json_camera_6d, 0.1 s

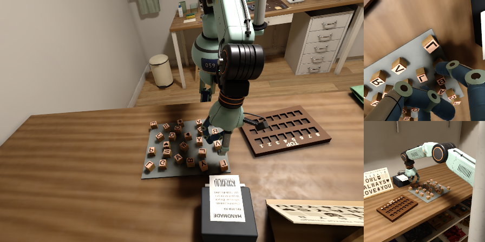R 111 68 556, -5 77 64, -87 28 -40, 39, tips 0 28 102, 23 13 147, -23 13 147. Camera 1356, -17 -71 -68
{"arm": {"position": [0.111, 0.068, 0.556], "rotation": [0.489, 0.580, -0.652, -0.871, 0.280, -0.404], "gripper": 0.039, "thumb": [0.000, 0.028, 0.102], "index": [0.023, 0.013, 0.147], "middle": [-0.023, 0.013, 0.147]}}

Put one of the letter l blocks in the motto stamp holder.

{"arm": {"position": [0.128, 0.088, 0.554], "rotation": [0.258, 0.600, -0.757, -0.963, 0.100, -0.249], "gripper": 0.038, "thumb": [0.000, 0.028, 0.102], "index": [0.023, 0.013, 0.147], "middle": [-0.023, 0.013, 0.147]}}
